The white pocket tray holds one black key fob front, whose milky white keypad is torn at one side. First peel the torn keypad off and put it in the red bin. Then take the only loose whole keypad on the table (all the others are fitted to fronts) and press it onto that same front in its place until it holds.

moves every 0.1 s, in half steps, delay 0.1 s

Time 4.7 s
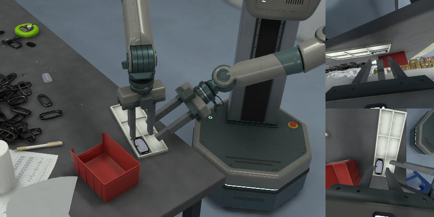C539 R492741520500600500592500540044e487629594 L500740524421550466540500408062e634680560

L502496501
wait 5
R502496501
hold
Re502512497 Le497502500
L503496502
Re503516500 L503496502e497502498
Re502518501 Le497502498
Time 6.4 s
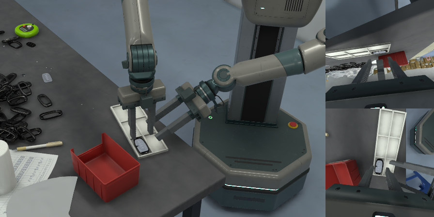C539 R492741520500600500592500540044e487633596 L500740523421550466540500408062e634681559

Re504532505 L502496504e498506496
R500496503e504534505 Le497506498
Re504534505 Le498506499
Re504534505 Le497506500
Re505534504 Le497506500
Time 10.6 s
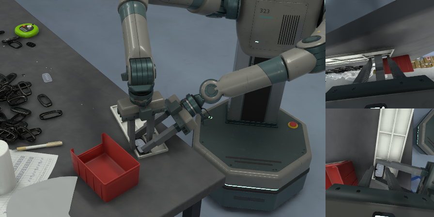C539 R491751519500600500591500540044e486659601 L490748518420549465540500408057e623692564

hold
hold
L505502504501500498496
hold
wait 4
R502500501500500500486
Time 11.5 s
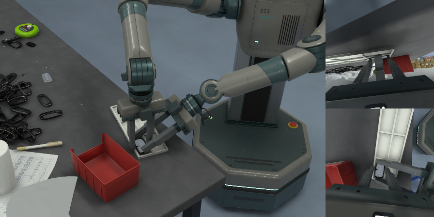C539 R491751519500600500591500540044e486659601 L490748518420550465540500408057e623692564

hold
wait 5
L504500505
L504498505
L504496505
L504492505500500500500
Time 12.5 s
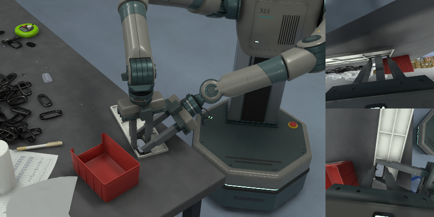C539 R491751519500600500591500540034e486659601 L490748518420550465540500408057e623692564

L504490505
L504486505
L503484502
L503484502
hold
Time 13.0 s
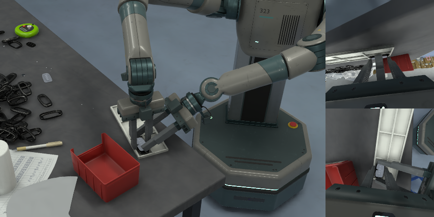C539 R491751519500600500591500540034e486659601 L490747519420550465540500408057e623690564

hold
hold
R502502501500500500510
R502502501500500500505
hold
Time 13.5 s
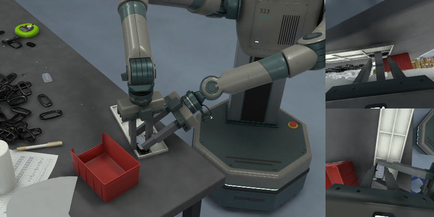C539 R491751519500600500591500540044e486659601 L490745519420550465540500408057e623689564

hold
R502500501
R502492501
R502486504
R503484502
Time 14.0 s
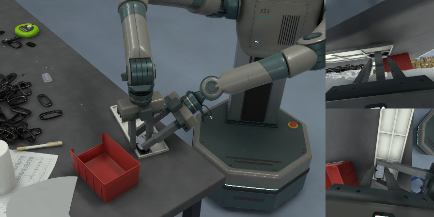C539 R491751519500600500591500540039e486659601 L490746519420550465540500408057e623689564

hold
hold
R502496501
hold
R500498503500500500487
hold
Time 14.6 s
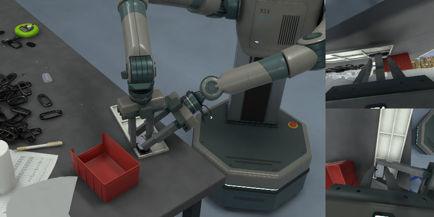C539 R491749519500600500591500540039e486658602 L490746519420550465540500408057e623689564

hold
hold
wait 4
L503496502500500500518
R502496501
hold
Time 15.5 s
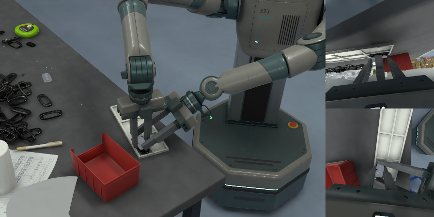C539 R491749519500600500592500540028e486658602 L490745518420550466540500408071e623689564

hold
hold
hold
R498484499 L515494509
R494460495 L536482518
R485428486 L565468530
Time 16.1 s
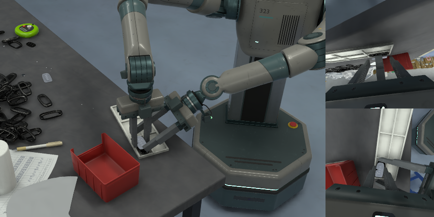C539 R491748519500600500592500540028e486658602 L491745519421550466540500408075e624689564

R476402479 L588454543
R465398467496500499500 L603446550
R453410456487500497500 L609442552
R442436445475500496500 L600448550
R432462434466500494500 L582458541
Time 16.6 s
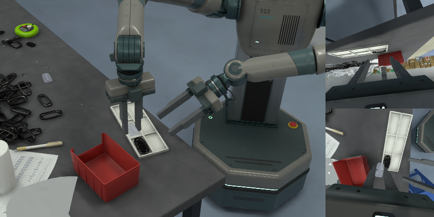C539 R484729512502600496591500540028e489655601 L511735528420549465540500409075e645683556

R425480427461500492500 L555470530
R426494422457500490500 L531484516
R430512428459502491500
R438534437463502492500 L505498504
R453562453472502496500
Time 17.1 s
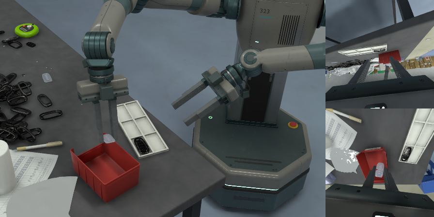C539 R468728497508594468592505539028e484663601 L520730532420550465540500408075e657679554

R472592474484500498500
R490602487e488552493
R498592496e500534490
R502562501e505518486
R503530502e507510491
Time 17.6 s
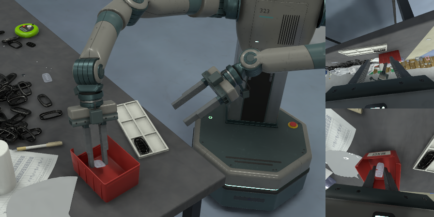C539 R462747491510591460592508539028e479674601 L520730532420550466540500408075e657679554

Re505508494
hold
R500498503
hold
hold
R503496502499500502514
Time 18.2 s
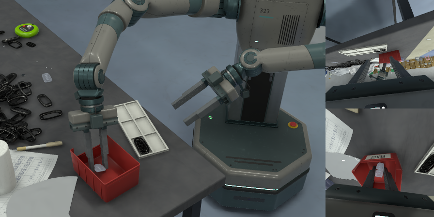C539 R462749491509591459592508539028e480674600 L520730532420550466540500408075e657679554

hold
hold
hold
hold
hold
R503470502
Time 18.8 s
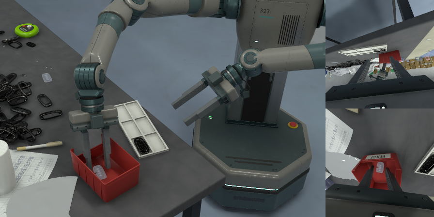C539 R462749491509591459592508539042e479674601 L520730532420550466540500408075e657679554

R502440504
R502402504
R497384513
R483390538504500501500
R467412568510500503500
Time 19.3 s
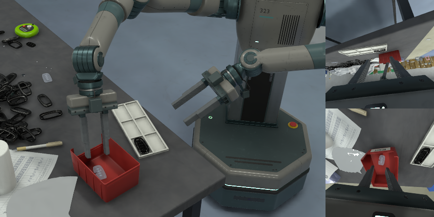C539 R462733492509591459592508539042e480668602 L520730532420550466540500408075e657679554

R452448597515500504500
R444476614518500504500e468472561
R441498621518500504500
R440504623518500504500
R439506625519500505500
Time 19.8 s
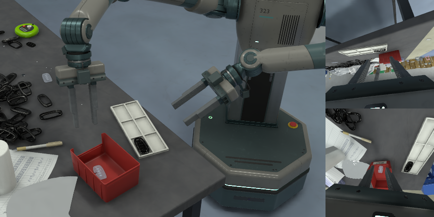C539 R451725514507595469592507539042e475660615 L520730532420550466540500408075e657679554

R439506625519500505500
R439506625519500505500
R439506625519498505500
R439506625519498505500
R439506625519500505500
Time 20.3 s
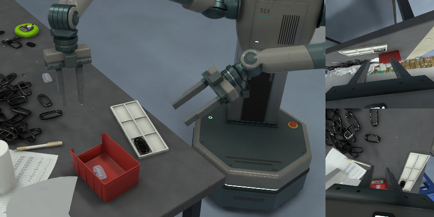C539 R437727541504598481591504541042e466659632 L520730532420550466540500408075e657679554

R439506625519500505500
R439506625519500505500e479510557
R437508623519500505500
R437512623519500505500
R440520620
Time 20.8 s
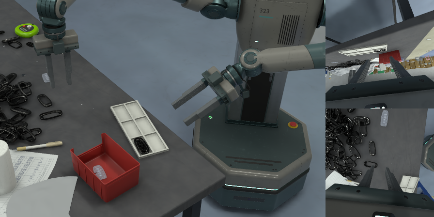C539 R424729568501600494591502541042e460662648 L520730532420550466540500408075e657679554

R441528619509500502500
R440538616
R444544608
R456542590
R466532570
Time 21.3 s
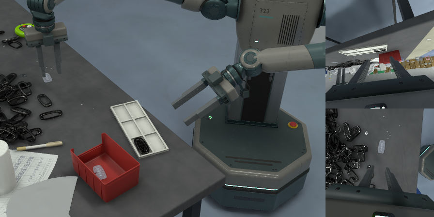C539 R411737592500600499591500541042e453673666 L520730532420550466540500408075e657679554

R473524558
R477522553
R478522551e493544525
R480522548e497518523
R482518546e502492524
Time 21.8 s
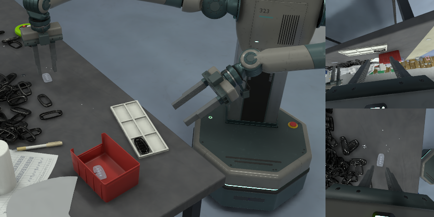C539 R405743604500600499591500541042e450688675 L520731532420550466540500408075e657679554

R490510533e502490517
Re501496506
hold
R502500504
hold
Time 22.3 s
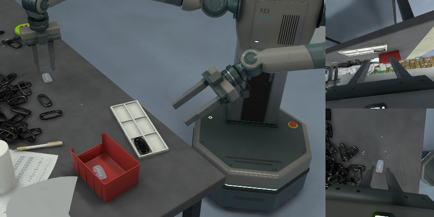C539 R402745608500600499591500541042e451686679 L520731532420550466540500408075e657679554

hold
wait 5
R506498502
hold
hold
hold
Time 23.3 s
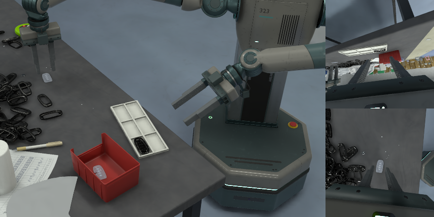C539 R402746609500600500591500541042e451685679 L520730532420550466540500408075e657679554

R503514502500500500494
R504530501
R504536501
R504532501
R503522502
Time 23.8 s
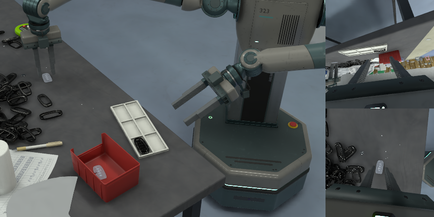C539 R403750608500600500591500541036e451686679 L520730532420550466540500408075e657679554

R503516502
R503508502
R503502502500500500500
hold
hold
R503500502500500500494
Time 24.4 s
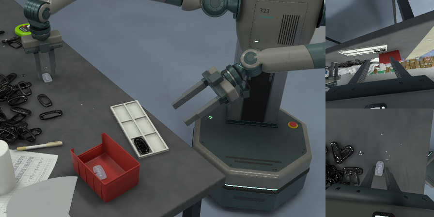C539 R403753608500600500591500541036e451687679 L520730532420550466540500408075e657679554

hold
hold
hold
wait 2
R502500501500500500495
hold
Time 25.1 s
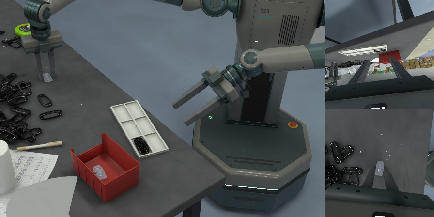C539 R403753608500600500591500541030e451687679 L520730532420550466540500408075e657679554

hold
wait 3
R507474498
R511446493
R522422484e496510479
R530414478e500494477
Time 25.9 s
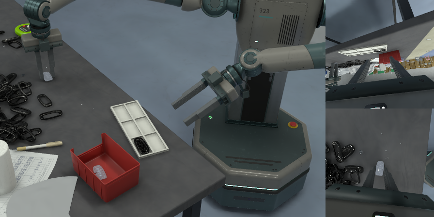C539 R403750607500600500591500541028e451687679 L520731532421550466540500408075e657679554

R545422464e505456471
R565444442e511432466
R586468422
R597486411
R601496406498500499500
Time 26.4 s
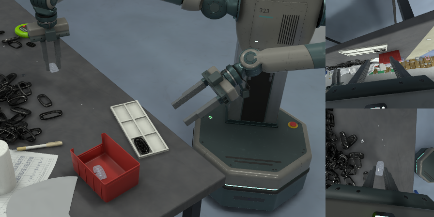C539 R414736597499600501591500541028e452678673 L520730532420550466540500408075e657679554

R601498406
R601498406e521452428
R600498408
R600498408
R600498408
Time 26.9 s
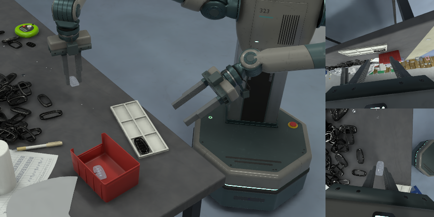C539 R435736576499600501591500541028e456666659 L520730532421550466540500408075e657679554

R601498406
R599498405
R599498405
R598498406
R598496406498502499500
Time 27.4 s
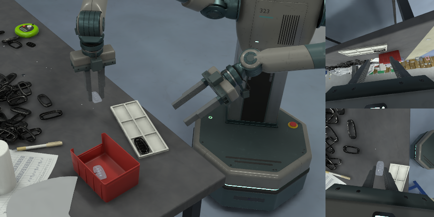C539 R456736555500600501591500541028e465656639 L520730532421550466540500408075e657679554

R598496406
R598496406
R598498406
R596508410
R591530416497500500500
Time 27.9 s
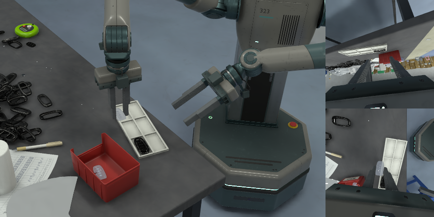C539 R476736534500600501592500540028e477652618 L520730532421550466540500408075e657679554

R577550431
R558558449
R535548469
R518526486
R508508496
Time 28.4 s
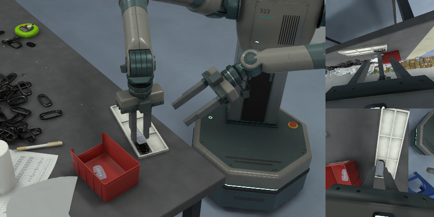C539 R491745520500600501592500540028e487656602 L520731532421550466540500408075e657679554

hold
hold
hold
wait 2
R499496502
hold
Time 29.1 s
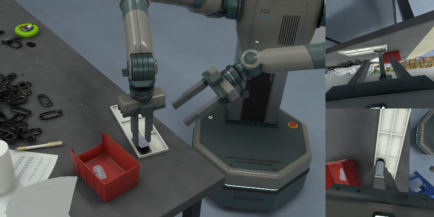C539 R492747519500600500592500540028e488656601 L520730532420550466540500408075e657679554

hold
hold
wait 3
R504504501500504500500
R506512499500506500500
R506516499
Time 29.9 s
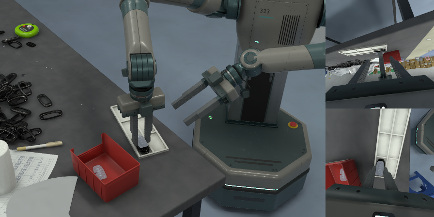C539 R492747519500600500592500539028e488656601 L520730532420550466540500408075e657679554

R504514501
R503508502
R503504502
hold
R502500501
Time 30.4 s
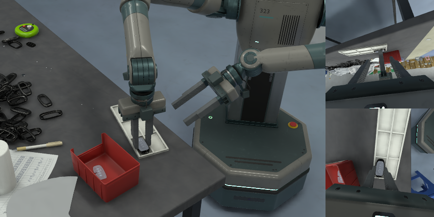C539 R492750519500600500593500538028e488658600 L520730532420550466540500408075e657679554

R502498501
hold
hold
R502496501500500500510
R502496501500500500507
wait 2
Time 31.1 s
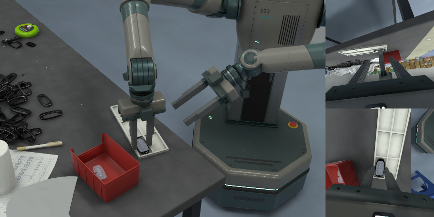C539 R492750518500600500593500538035e488658600 L520730532420550466540500408075e657679554

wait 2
R503496502
R503490502
R502488501
hold
R502494501
hold
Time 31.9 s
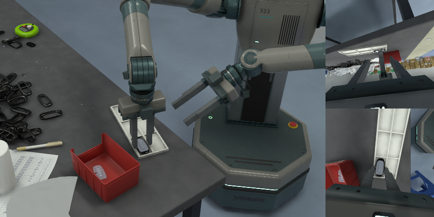C539 R492749518500600500593500538035e488657600 L520730532420550466540500408075e657679554

hold
R499496507500500500478
R497498510
hold
R499500504
R500502503
